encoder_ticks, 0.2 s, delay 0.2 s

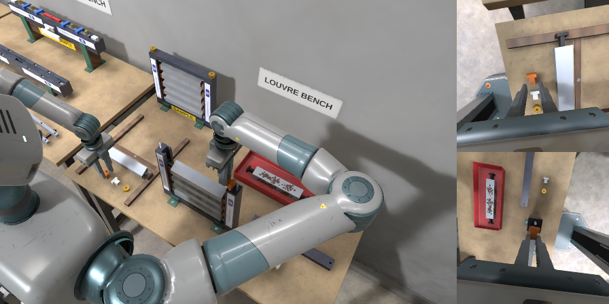R joints 96 39 -93 124 -86 88 -5, 488 -150 1053, 0 0 -100, -100 0 0, 15. L joints 81 63 -122 128 -120 62 -16, 398 335 810, 0 -1 -100, 100 0 0, 30. Torso joints 774. Base. Camera 0 -437 1902, 54 31 -79, 53 -84 3
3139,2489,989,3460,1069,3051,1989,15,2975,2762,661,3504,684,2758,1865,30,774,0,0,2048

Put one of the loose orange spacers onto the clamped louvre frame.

3097,2489,968,3462,1015,3030,1994,0,2938,2745,660,3477,649,2739,1877,30,774,0,0,2048
